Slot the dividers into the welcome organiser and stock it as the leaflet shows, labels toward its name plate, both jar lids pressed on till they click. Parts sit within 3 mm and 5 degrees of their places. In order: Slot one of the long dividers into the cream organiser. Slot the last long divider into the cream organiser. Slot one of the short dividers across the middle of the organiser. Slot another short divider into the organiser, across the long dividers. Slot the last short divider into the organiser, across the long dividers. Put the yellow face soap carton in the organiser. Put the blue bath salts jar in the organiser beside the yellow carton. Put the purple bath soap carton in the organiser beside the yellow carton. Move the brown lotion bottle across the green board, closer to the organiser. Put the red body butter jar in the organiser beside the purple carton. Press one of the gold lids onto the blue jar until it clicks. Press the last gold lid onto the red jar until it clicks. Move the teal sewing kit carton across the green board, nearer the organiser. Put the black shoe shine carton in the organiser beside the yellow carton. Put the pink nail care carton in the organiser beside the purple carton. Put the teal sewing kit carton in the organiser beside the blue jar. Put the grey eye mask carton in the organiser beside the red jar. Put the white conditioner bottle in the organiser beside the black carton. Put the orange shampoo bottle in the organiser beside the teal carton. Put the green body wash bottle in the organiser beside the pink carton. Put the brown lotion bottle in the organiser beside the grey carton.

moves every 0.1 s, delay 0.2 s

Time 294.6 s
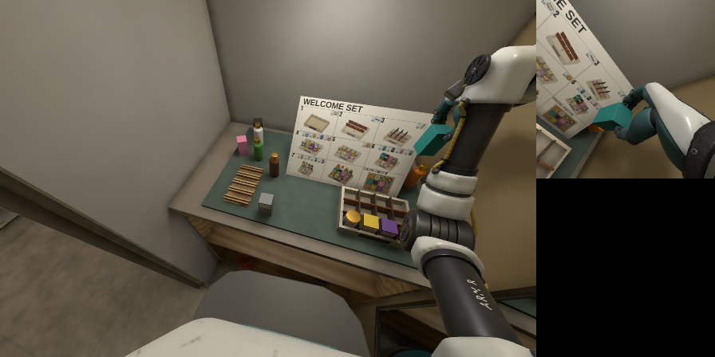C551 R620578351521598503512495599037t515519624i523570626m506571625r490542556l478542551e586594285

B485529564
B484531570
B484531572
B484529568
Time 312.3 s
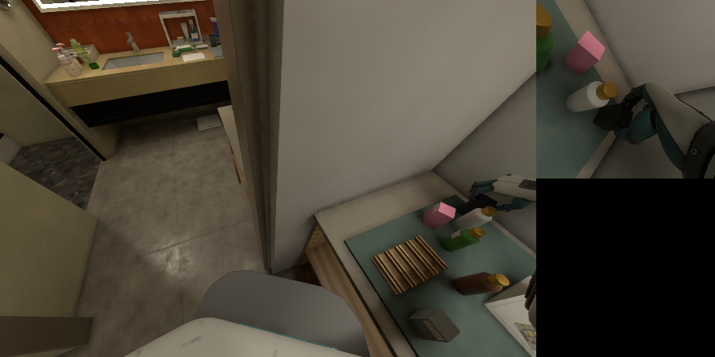C551 R676628326521596518436500577042t515518624i524574625m506575625r490540566l478540559e619583256

Rt501506499i500499499m500499499r500500499l501500499
Rt501509499i499497499m500497499r500500497l501500497
hold
Rt501508499i500495500m500495499r500500497l501500497
Rr500500497
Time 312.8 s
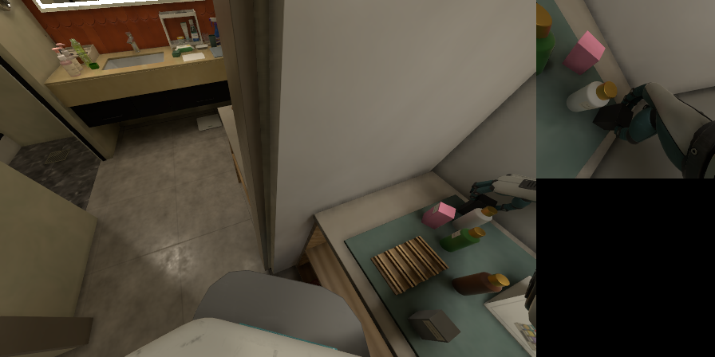C551 R676628326521596518436500577040t515519624i524574625m506574625r490540565l479540558e619583256

Rt500508499l500500498
Ri499495499r500500497l500500498
R498497498
R498491499r500501497l500501498
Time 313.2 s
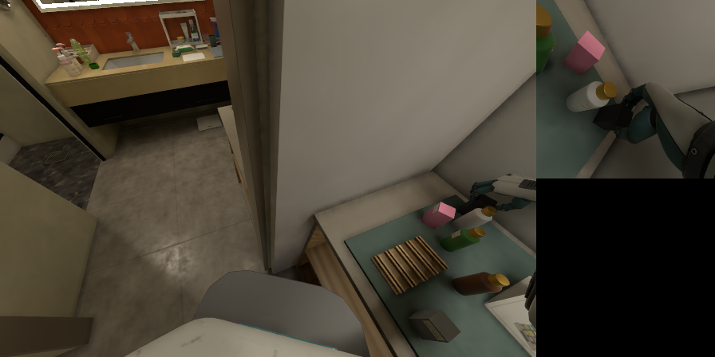C551 R676628326521596518436500577039t515520624i524573626m506573625r490540561l479540555e619583256

R497482501500501500500
R493472507500506499500
R488465513500512499500r500501498l500501499
R483459521500519499500
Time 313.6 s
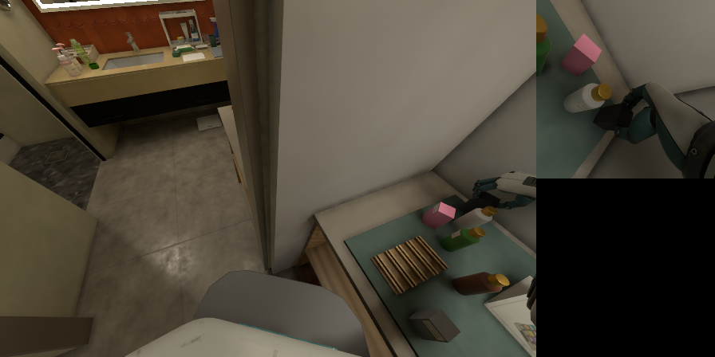C551 R676623327522596517439500579039t515519625i523573625m506573625r490541558l479541552e619583255

R480455525500523499500
R474455523500525498500r499502499l500500499
R471457516500526498500
R468460508500528498500
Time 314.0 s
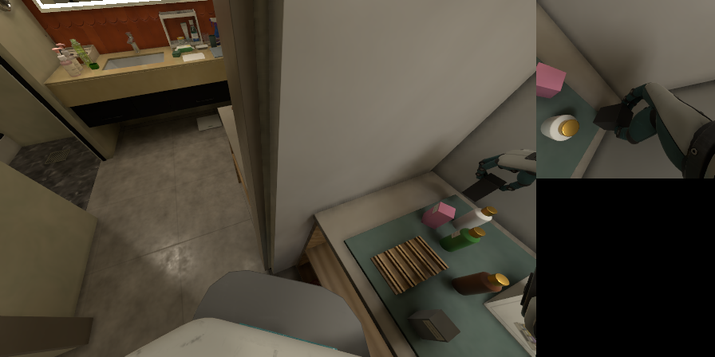C551 R669607336527596509463501593039t515519625i523573625m506573625r490542556l478542551e617587255

R467462503501528498500
R466465499501527498500
R467468496500525499500
R472474495500521499500
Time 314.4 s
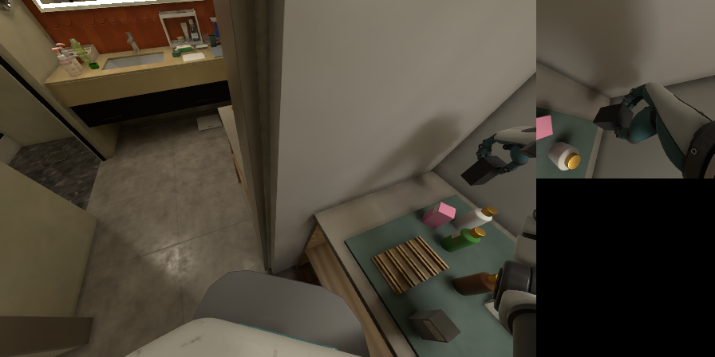C551 R658594338531595500496501600039t515519625i523573625m506573625r490543556l478541551e614591257

R479481495499515499500
R488490496499508500500
hold
hold
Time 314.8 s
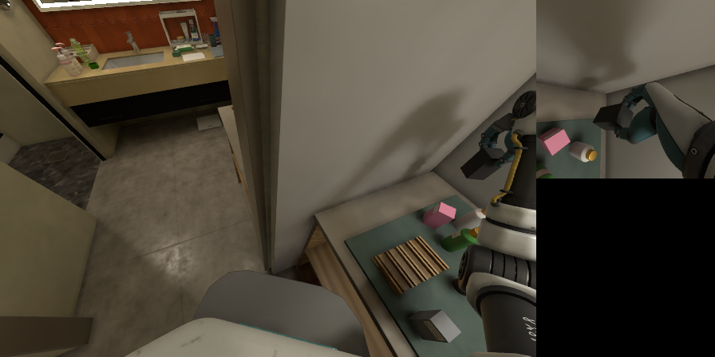C551 R649584336532595492523501597039t515519625i523573625m506573625r490543556l478541551e606595267

hold
R498498500
R498495500
R498490499e500492499
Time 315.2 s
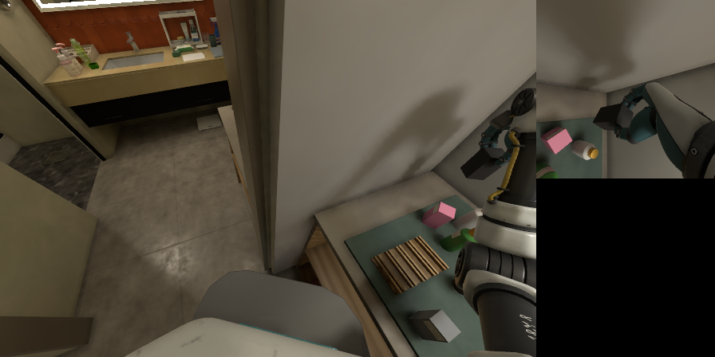C551 R648585336531595492523501597039t515519625i523573625m506573625r490543556l478541551e606595267

R498482499e499484498
R499473499e498476499
R498469499e498473501
R499471499e498473501
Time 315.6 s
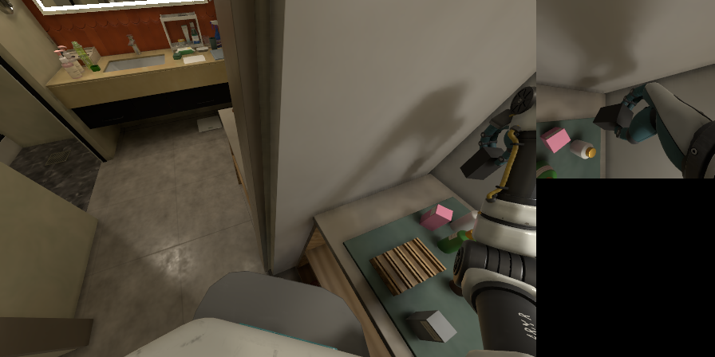C551 R648584337531595492523501597039t515519625i523573625m506573625r490543556l478541551e605594269

R499475499e498475499
R499478500e499477497
R498477500e499477497
R498476500e499476498
